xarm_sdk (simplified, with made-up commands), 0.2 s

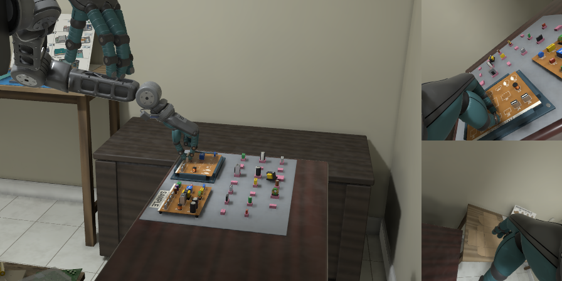R 632 -71 506, 0 0 -100, 100 0 0, 96, tips 15 -12 123, 21 106 124, 4 106 125, -13 107 122. L 193 649 35, 4 9 -99, -85 -51 -8, 0, tips 16 -37 124, 16 -54 125, 7 -45 62, -10 -43 56. Base. Camera 1262 -611 682, -58 74 -34, 78 62 2
right.set_servo_cartesian([632.3, -70.9, 506.5, -180.0, 0.0, 90.0])
right.set_gripper_position(850)
right.move_thumb(15.0, -12.0, 123.1)
right.move_index(21.1, 105.6, 124.2)
right.move_middle(4.0, 106.3, 125.3)
right.move_ring(-12.5, 106.7, 121.6)
left.set_servo_cartesian([193.3, 649.1, 34.7, -175.3, 3.5, -58.7])
left.set_gripper_position(0)
left.move_thumb(15.9, -37.1, 124.2)
left.move_index(16.3, -53.7, 125.5)
left.move_middle(6.7, -45.1, 62.3)
left.move_ring(-9.9, -43.4, 55.6)
base.move(0.0, 0.0, 0.0)

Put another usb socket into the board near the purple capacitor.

right.set_servo_cartesian([632.4, -71.1, 506.3, -180.0, 0.0, 90.0])
right.move_thumb(14.9, -12.0, 123.1)
left.set_servo_cartesian([193.3, 649.1, 36.7, -175.4, 3.5, -58.6])
left.set_gripper_position(3)
left.move_thumb(18.4, -50.2, 120.0)
left.move_index(18.0, -41.7, 120.7)
left.move_middle(6.7, -45.1, 62.1)
left.move_ring(-9.9, -43.5, 55.6)
base.move(0.1, -0.1, 0.0)
